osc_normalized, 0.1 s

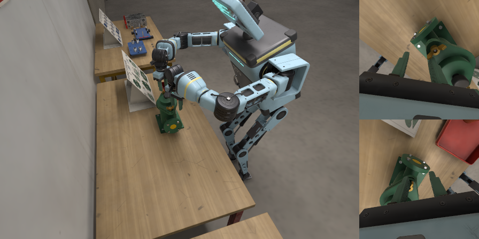R 564 -130 976, 0 0 -100, -76 -65 0, 44. L 534 77 977, 0 0 -100, 58 -81 0, 44. Base. Camera 723 922 1703, -17 -70 -69, -96 27 -5

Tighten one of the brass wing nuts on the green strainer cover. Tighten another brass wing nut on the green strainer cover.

[-0.054, 0.028, -0.001, 0.000, 0.000, 0.000, 0.21, 0.031, 0.056, -0.001, 0.000, 0.000, 0.000, 0.20, 0.000, 0.000, 0.000]
